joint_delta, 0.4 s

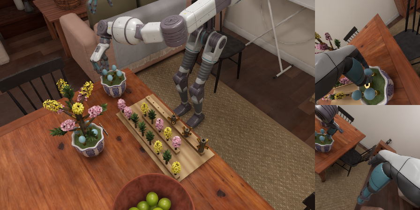R joints -23 67 43 129 65 -73 24, 468 -504 1114, 0 0 -100, 100 0 0, 119, tips 21 -14 152, 30 130 154, 6 130 155. L joints 91 5 -102 79 45 -89 87, 730 -133 939, -6 25 -97, -98 -19 1, 13, tips 22 -34 153, 23 -79 155, 9 -55 83. Torso joints 550. Base. Camera 1184 900 1866, -42 -50 -76, -75 66 -1

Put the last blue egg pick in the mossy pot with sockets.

L500500500500500500500502t500502500i500499500m500500500 B500500500
